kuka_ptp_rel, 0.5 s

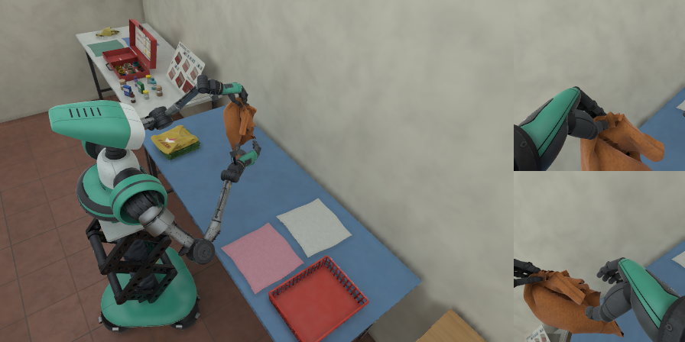R joints 32 38 -26 116 33 -32 104, 576 -74 397, 38 92 -6, 92 -38 2, 62, tips 15 8 125, 21 86 126, 4 86 125, -12 86 122, -28 88 109. L joints 80 18 -35 89 31 -80 26, 641 65 520, 48 -11 -87, -84 22 -49, 2, tips 16 -36 125, 22 -53 127, 3 -52 127, -12 -48 122, -28 -49 109. Torso joints 305. Base. Camera -109 -1048 1395, 44 56 -70, 83 -56 7

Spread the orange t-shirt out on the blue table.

R: PTP_REL {A1 -1.95, A2 -4.58, A3 1.08, A4 -0.43, A5 -5.08, A6 0.43, A7 2.10}
R: GRIP(62.8)
L: GRIP(0.0)
